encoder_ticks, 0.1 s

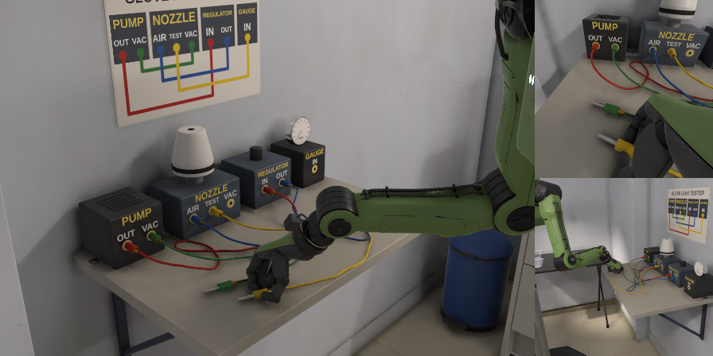R joints -12 17 104 -56 74, 446 -266 -2, 30 36 -89, 58 -80 -12, 6, tips 17 31 107, 18 62 107, 7 44 74, -10 40 66. Torso joints 861. Base. Camera 374 576 570, 6 -93 -37, -100 -6 -1
1912,2244,3227,1412,2886,6,17,31,107,18,62,107,7,44,74,-10,40,66,861,0,0,2048

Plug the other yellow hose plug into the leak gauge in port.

1911,2242,3225,1413,2886,3,17,32,107,18,58,108,7,43,73,-10,41,65,860,0,0,2048
